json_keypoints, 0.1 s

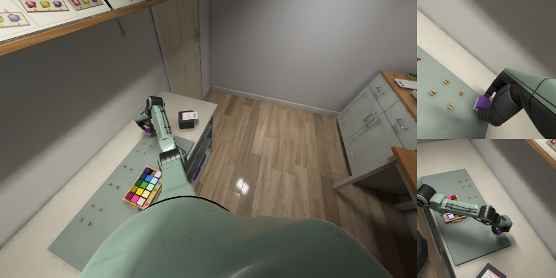R 818 38 99, 1 -1 -100, 71 70 1, 14, tips 20 32 149, 21 77 150, 8 52 81, -13 49 72. Base. Camera 96 -35 787, 54 -28 -79, -46 -89 0
{"arm": {"points": [815.9, 39.0, 219.2, 805.7, 26.2, 99.1, 829.6, 50.0, 99.3], "thumb": [19.5, 31.6, 148.5], "index": [20.8, 77.3, 150.1], "middle": [8.4, 51.7, 80.7], "ring": [-13.3, 49.2, 71.8]}, "base": [0.0, 0.0, 0.000]}

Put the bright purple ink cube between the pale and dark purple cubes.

{"arm": {"points": [782.9, 45.4, 219.6, 776.6, 38.0, 99.6, 790.9, 52.0, 99.6], "thumb": [20.6, 44.8, 145.3], "index": [22.8, 63.5, 146.4], "middle": [8.4, 51.6, 77.3], "ring": [-13.3, 49.8, 69.2]}, "base": [0.3, 0.0, 0.000]}
